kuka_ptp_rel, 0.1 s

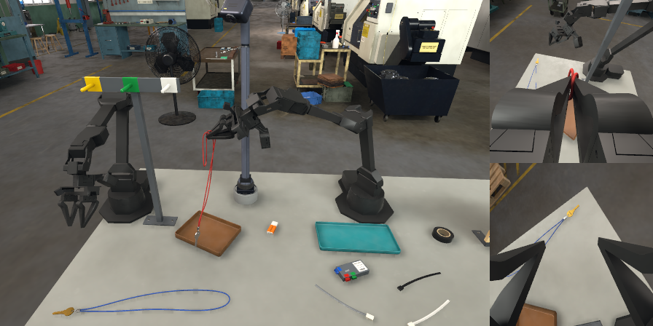R joints 0 -31 133 1 43 -149, 367 -469 186, 57 1 -82, -44 -84 -32, 66. L joints 64 20 46 24 61 157, 257 -91 401, 2 -84 -54, -100 -6 5, 0. Camera 997 12 747, -86 -1 -50, -1 100 -1

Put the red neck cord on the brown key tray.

L: PTP_REL {A1 0.15, A2 -0.14, A3 0.13, A4 -0.28, A5 0.47, A6 0.06}
L: GRIP(0.0)
